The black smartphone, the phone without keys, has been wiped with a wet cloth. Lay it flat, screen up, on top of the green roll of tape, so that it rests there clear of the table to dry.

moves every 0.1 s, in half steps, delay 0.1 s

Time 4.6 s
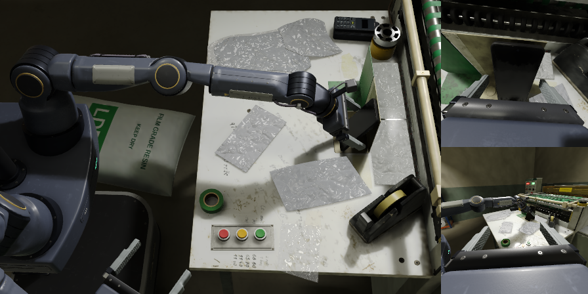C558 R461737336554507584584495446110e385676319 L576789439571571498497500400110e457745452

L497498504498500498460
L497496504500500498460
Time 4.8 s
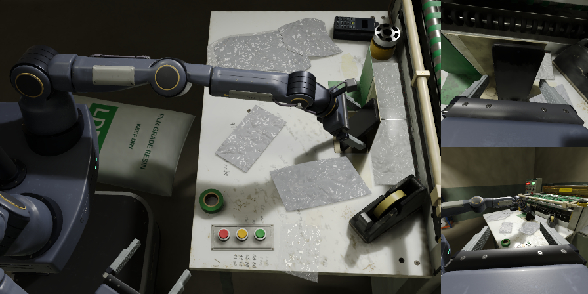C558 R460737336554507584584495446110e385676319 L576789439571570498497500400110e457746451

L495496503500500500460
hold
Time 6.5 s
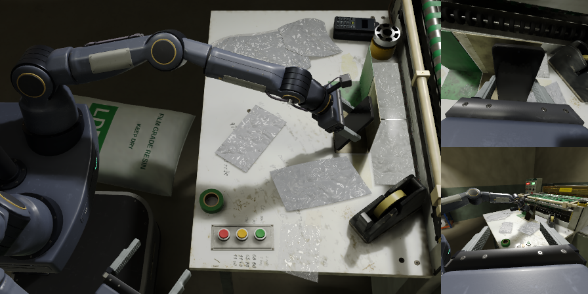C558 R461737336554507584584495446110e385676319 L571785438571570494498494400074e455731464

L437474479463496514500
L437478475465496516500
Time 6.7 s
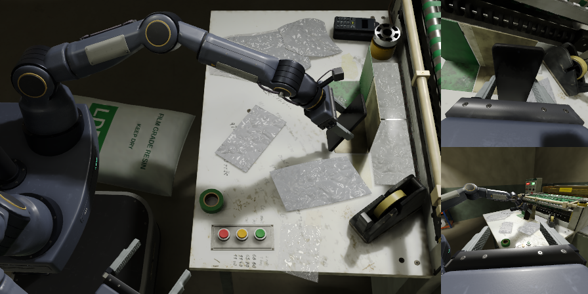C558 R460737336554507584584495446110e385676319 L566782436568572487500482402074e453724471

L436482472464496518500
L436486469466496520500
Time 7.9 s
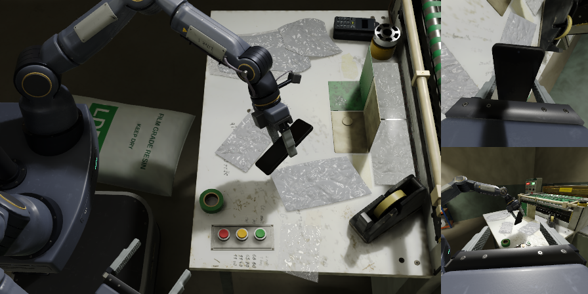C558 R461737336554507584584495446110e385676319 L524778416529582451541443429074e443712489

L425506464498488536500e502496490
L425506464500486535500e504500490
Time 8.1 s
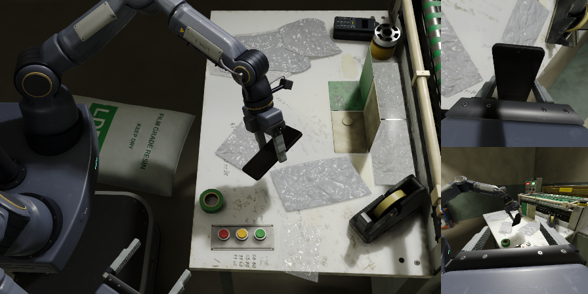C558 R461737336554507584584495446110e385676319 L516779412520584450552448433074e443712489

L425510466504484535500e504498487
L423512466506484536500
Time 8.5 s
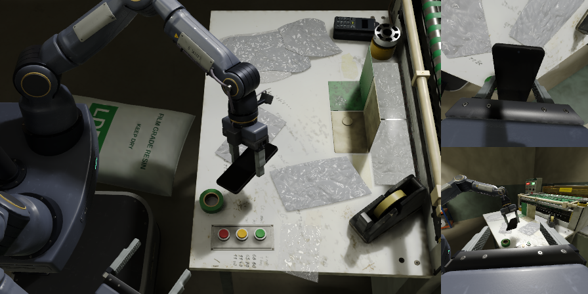C558 R461737336554507584584495446110e385676319 L500781404503588453571465439074e444711486

L424526468515482529500
L428538471518480525500e512506466
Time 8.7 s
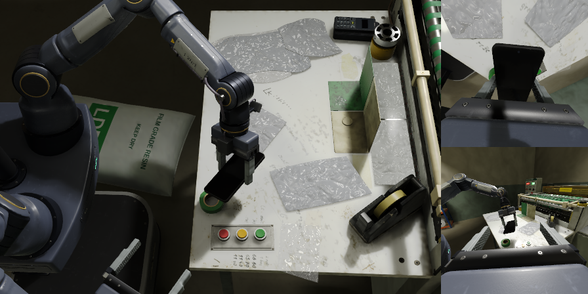C558 R460737336554507584584495446110e385676319 L492784401496590458578477442074e444709482

L437548475521480520500e516514466
L452552481518484515500e516516466
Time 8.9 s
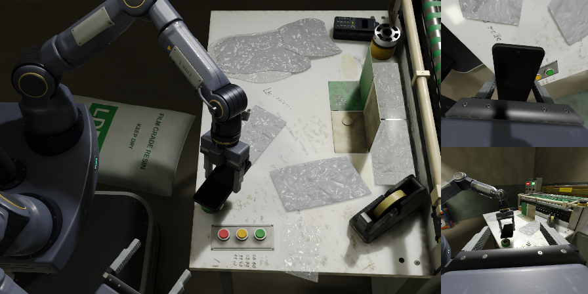C558 R460737336554507584584495446110e386676319 L485788398490592463584488447074e445709479

L471548489510490510500
L486536498
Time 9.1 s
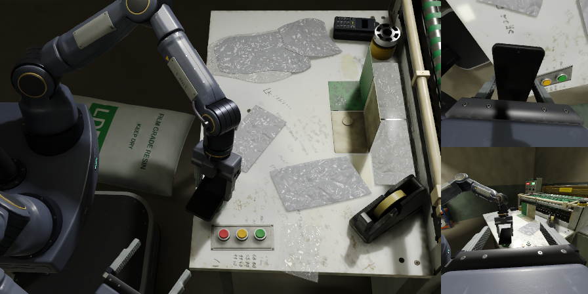C558 R461737336554507584584495446110e386676319 L479793395486594469588497452074e447710475

L496516501
L498502502500500500500
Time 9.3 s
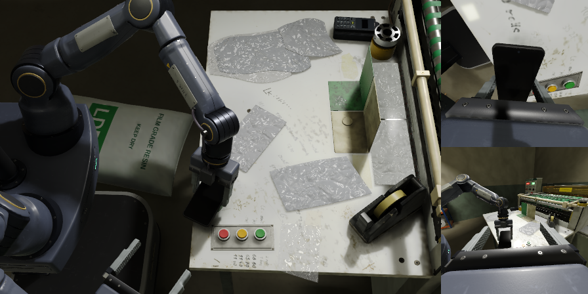C558 R461737336554507584584495446110e386676319 L478798394485594470588500453074e448712473

hold
hold
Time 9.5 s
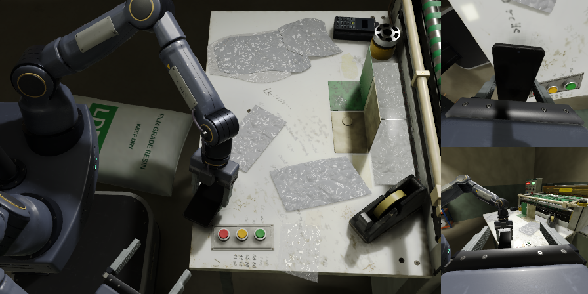C558 R461737336554507584584495446110e386676319 L478799395485594470588500453074e448712473

hold
hold
L502498502
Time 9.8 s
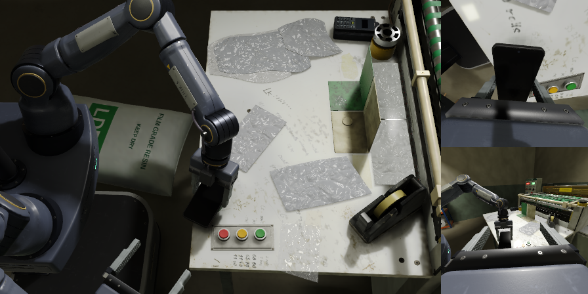C558 R460737336554507584584495446110e385676319 L478799394485594471588500453074e448712473

hold
hold
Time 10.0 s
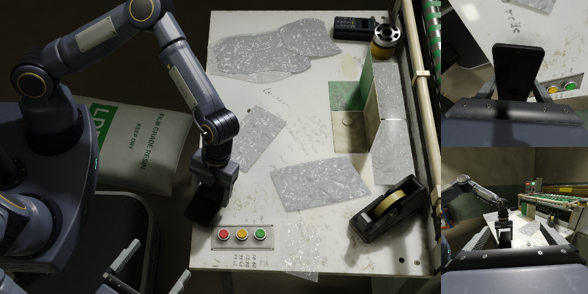C558 R460737336554507584584495446110e385676319 L478799395485594471588500453074e448712473

hold
L498498502
L498504502
L500508502
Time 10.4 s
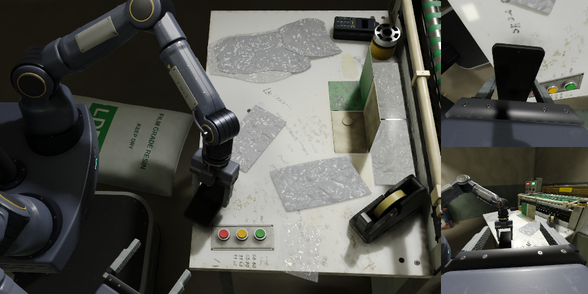C558 R461737336554507584584495446110e386676319 L478799395485594471588500453074e448712473

L500510502
L500508502
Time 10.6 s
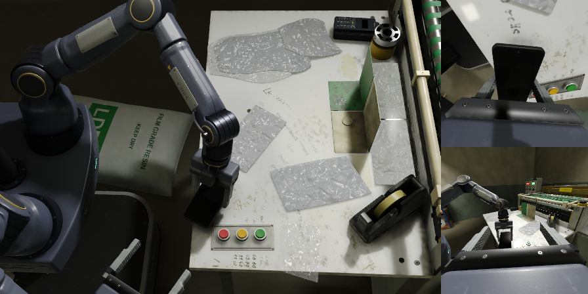C558 R460737336554507584584495446110e386676319 L478800395485594471588500453074e448713473

L498508502
L498508502
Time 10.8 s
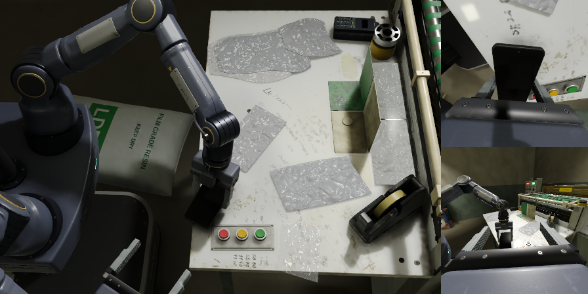C558 R461737336554507584584495446110e386676319 L478801395485594471588500453074e449714473

L498508502
L500508502
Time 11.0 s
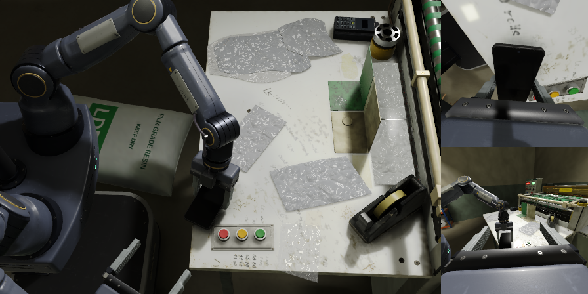C558 R460737336554507584584495446110e386676319 L478802395485594471588500453074e449714473

L498508502
L498498502
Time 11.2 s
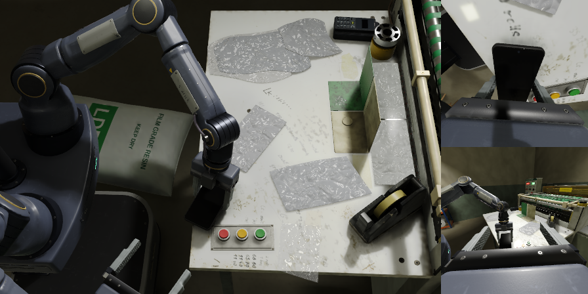C558 R460737336554507584584495446110e386676319 L478803395485594470588500453074e449715473

hold
hold
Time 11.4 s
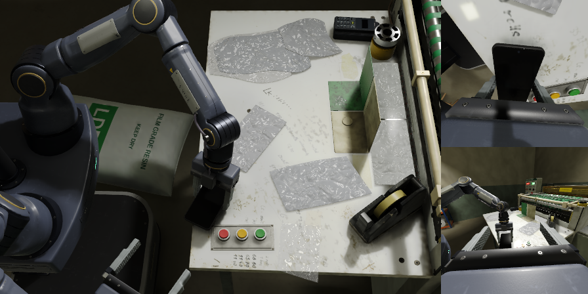C558 R460737336554507584584495446110e386676319 L478803395484594470589500453074e449715473

hold
hold
hold
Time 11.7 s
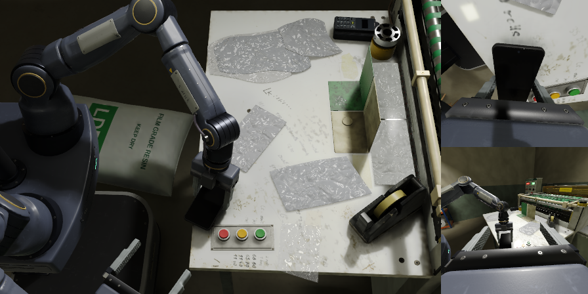C558 R461737336554507584584495446110e386676319 L478803395485594470588500453074e449715473

L500498502500500500528
hold
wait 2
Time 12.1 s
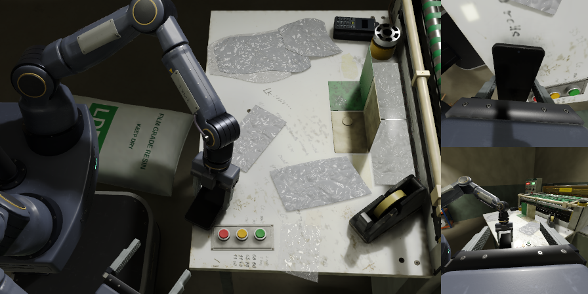C558 R460737336554507584584495446110e386676319 L478803395484594471588500453075e449715473

hold
hold
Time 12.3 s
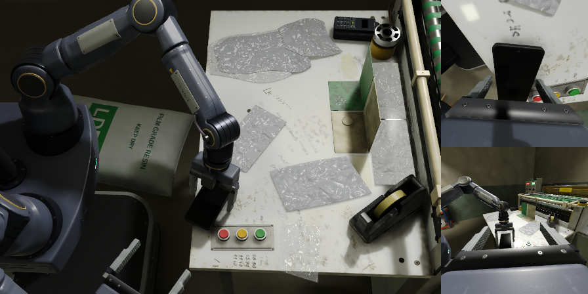C558 R460737336554507584584495446110e386676319 L478803395484594471588500453102e449715473

L499492504
L500468512
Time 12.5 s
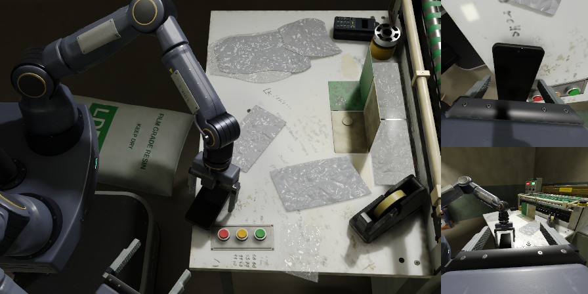C558 R460737336554507584584495446110e386676319 L478803395485594471588500453102e449715473

L502442521499498496500
L505426529499494484500
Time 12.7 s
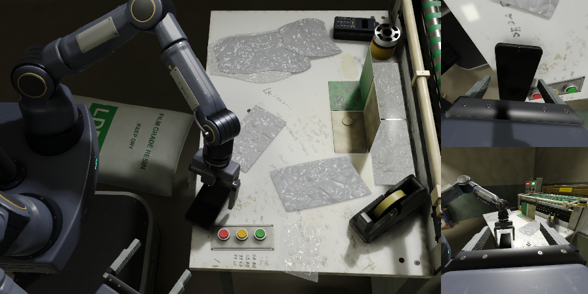C558 R461737336554507584584495446110e386676319 L478799396485594470589500454102e448713474

L502426533497492473500
L498430532496490467500
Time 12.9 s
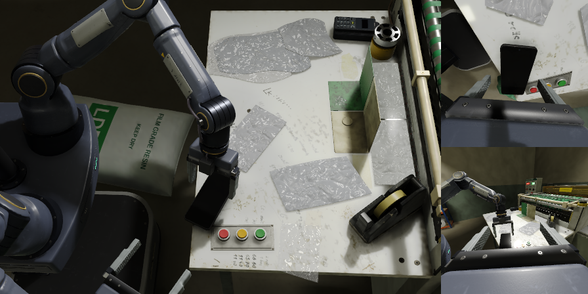C558 R461737336554507584584495446110e386676319 L479791399493595470589493456102e445707477

L496436532496488465500
L495446528497490471500
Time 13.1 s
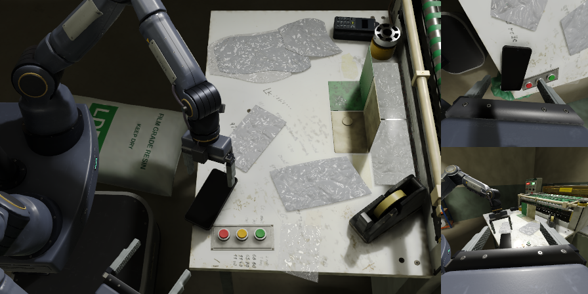C558 R460737336554507584584495446110e386676319 L479784403506594468589480460102e438699481

L494462523497494481500
L496480513498496489500
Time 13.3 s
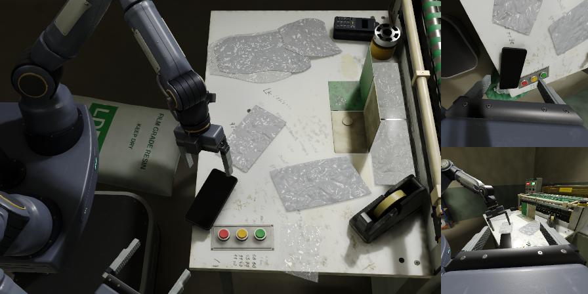C558 R460737336554507584584495446110e386676319 L479778405517593467588471463102e431692484

hold
L498498502
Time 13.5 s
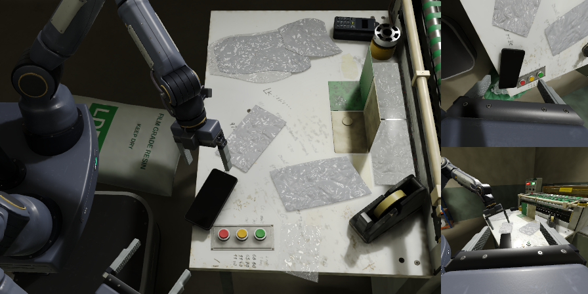C558 R460737336554507584584495446110e386676319 L478777406520592467588468464102e428689485

hold
hold
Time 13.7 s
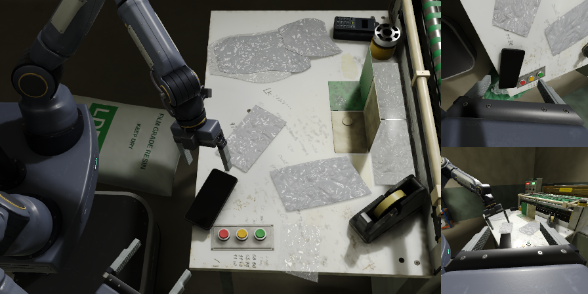C558 R461737336554507584584495446110e386676319 L478777406520592467588468464102e427689485

hold
hold
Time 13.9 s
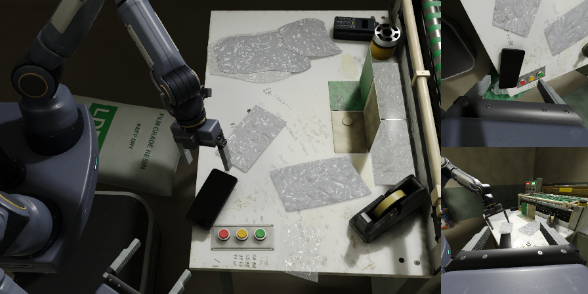C558 R461737336554507584584495446110e386676319 L478777406520592467588468464102e427689485

hold
hold
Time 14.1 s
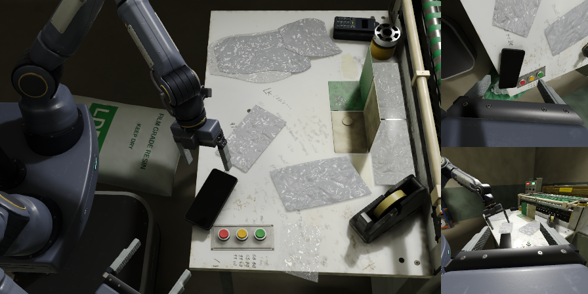C558 R461737336554507584584495446110e386676319 L478777406520592467588468464102e427689485

hold
hold
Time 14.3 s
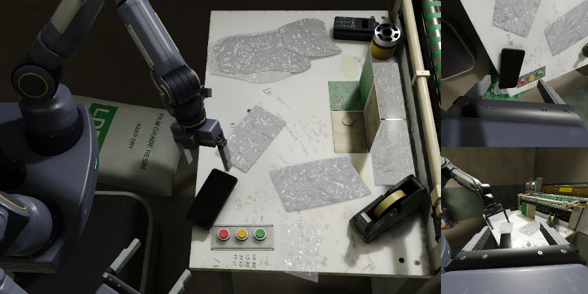C558 R461737336554507584584495446110e386676319 L478777406520592467588468464102e427689485

done
